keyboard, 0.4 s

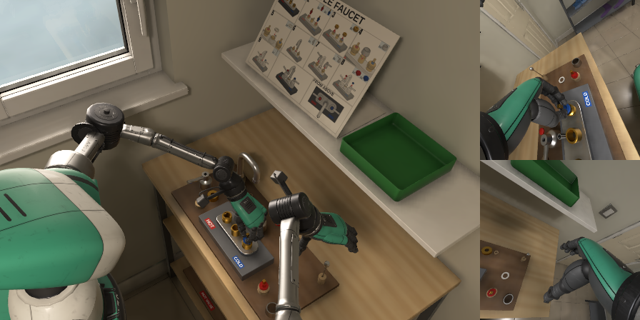R 200 909 597, 0 100 0, 95 0 31, 96, tips 15 -12 123, 21 106 124, 4 106 125, -13 107 122, -28 104 102. L 40 1130 771, -1 100 1, -75 -1 66, 6, tips 15 -35 124, 24 -55 125, 6 -56 125, -10 -42 56, -22 -42 51. Base. Camera 1237, 1 73 69, 100 -2 0

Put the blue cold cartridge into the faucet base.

L> f6 x6
